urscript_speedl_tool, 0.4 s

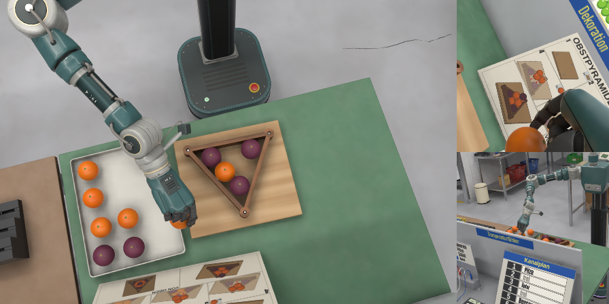R -111 975 95, -5 89 -45, 67 -30 -68, 30, tips 15 16 124, 15 77 125, 7 45 63, -10 43 56, -22 42 51. Base. Camera 1100, 0 97 25, 100 0 0

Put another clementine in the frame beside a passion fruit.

speedl(in_tool([0.209, 0.017, -0.077, -0.09, 0.12, -0.31]), a=5)
rq_move(217)
set_thumb([0.000, 0.000, 0.000])
set_index([0.000, 0.000, 0.000])
set_middle([0.000, 0.000, 0.000])
set_ring([0.000, 0.000, 0.000])
set_little([0.000, 0.000, 0.000])
set_base([0.000, 0.000, 0.000])
